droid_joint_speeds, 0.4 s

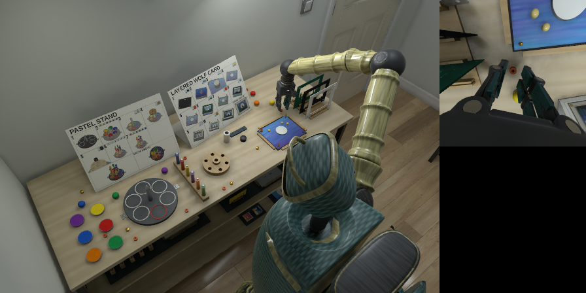R joints 144 50 6 93 -54 -57 33, 707 -596 44, -1 0 -100, 43 90 0, 30. Torso joints 542. Base. Camera -134 490 1257, 51 -41 -76, -62 -79 0

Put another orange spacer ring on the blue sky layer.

[-0.08, 0.00, 0.00, 0.00, -0.01, 0.08, -0.02, 0.79, 0.000, 0.000, 0.000, 0.000]
